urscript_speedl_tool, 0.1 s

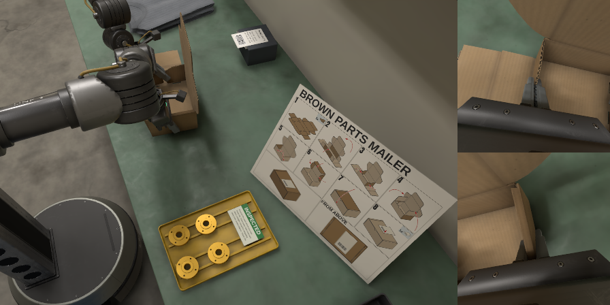R -165 875 680, 32 95 7, 23 0 -97, 9. L -211 858 884, 54 83 12, 23 0 -97, 3. Base. Camera 899, 0 83 56, 100 0 0

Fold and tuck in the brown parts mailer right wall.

speedl(in_tool([-0.005, -0.004, 0.009, 0.03, -0.01, 0.01]), a=5) # right
rq_move(237) # right
speedl(in_tool([0.000, 0.000, 0.000, 0.00, 0.00, 0.00]), a=5) # left
rq_move(254) # left
set_base([0.000, 0.000, 0.00])
